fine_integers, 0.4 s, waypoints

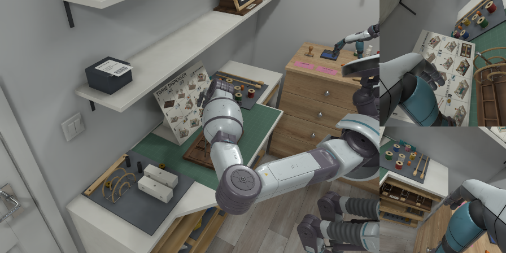R 432 -508 290, 0 0 -100, 100 0 0, 119, tips 21 -14 152, 30 130 154, 6 130 155. L 718 325 203, 31 18 -93, -74 66 -12, 75, tips 21 -10 153, 30 -106 154, 6 -106 154. Base. Camera -72 1154 1034, 57 -53 -63, -69 -72 -1
43225,-50764,29009,-22198,-22211,-83,11900,2129,-1359,15191,2994,12958,15360,575,13025,15452,71804,32460,20335,-11645,25191,431,7525,2126,-1026,15335,3032,-10588,15443,568,-10595,15445,0,0,0

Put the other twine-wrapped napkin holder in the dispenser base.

43240,-50765,29038,-22199,-22214,-70,11900,2124,-1353,15192,2996,12954,15362,572,13023,15453,72925,48037,21519,-14895,24226,210,7547,2127,-999,15333,3028,-10607,15443,570,-10613,15449,-9,-2,-3
